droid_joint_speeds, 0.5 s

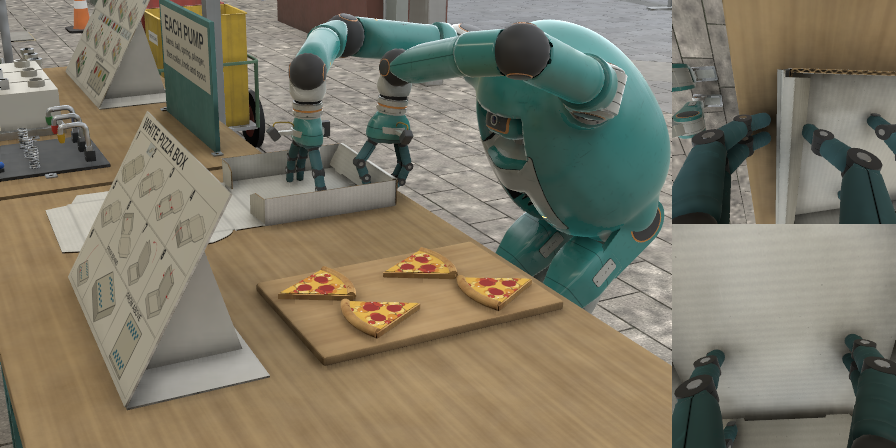R joints 131 35 -89 64 -76 85 -31, 611 -6 16, 1 0 -100, -4 -100 0, 126, tips 0 -76 145, 12 74 146, -12 74 146. L joints 142 59 -99 114 -79 71 79, 487 73 28, 14 -2 -99, 99 -5 14, 33, tips 0 28 145, 12 -22 145, -12 -22 146. Torso joints 303. Base. Camera 1320 1635 647, -40 -84 -37, -90 43 0

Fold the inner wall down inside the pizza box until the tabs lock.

[0.00, 0.00, 0.00, 0.00, 0.00, 0.00, 0.00, 0.07, 0.000, 0.000, 0.000, 0.000, 0.000, 0.000, 0.000, 0.000, 0.002, 0.01, 0.01, -0.01, 0.05, -0.07, -0.02, 0.07, 0.85, 0.000, 0.000, 0.000, 0.000, 0.000, 0.000, 0.000, 0.000, 0.000, 0.000, 0.000, 0.000, 0.000]
